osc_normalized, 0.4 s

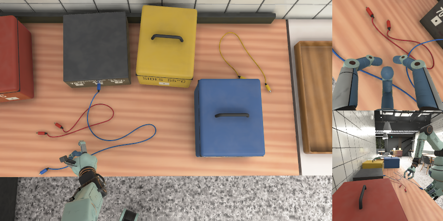R 367 387 40, 37 59 -72, 81 -58 -7, 27, tips 0 -22 138, 19 12 146, 18 -11 95. Base. Camera 452 68 1192, 17 6 -98, 41 -91 2

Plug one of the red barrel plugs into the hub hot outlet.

[0.000, 0.000, 0.000, 0.000, 0.000, 0.000, 0.61, 0.000, 0.000, 0.000, 0.000, 0.000, 0.000, 0.000, 0.000, 0.000, 0.140, 0.376, -0.001]
